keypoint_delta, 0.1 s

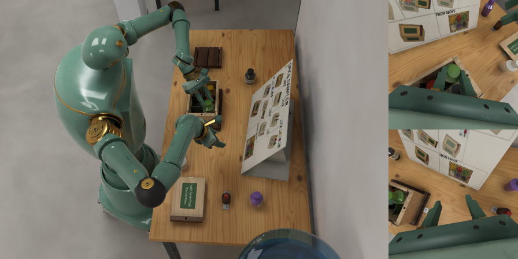R -8 1247 787, 48 84 25, 47 -1 -88, 58. L -48 1285 1002, 43 77 -48, -75 0 -66, 29. Base. Camera 2264, -7 83 56, 100 8 0

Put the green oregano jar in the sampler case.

R500500500 L499531501522499518479499479 B500500500
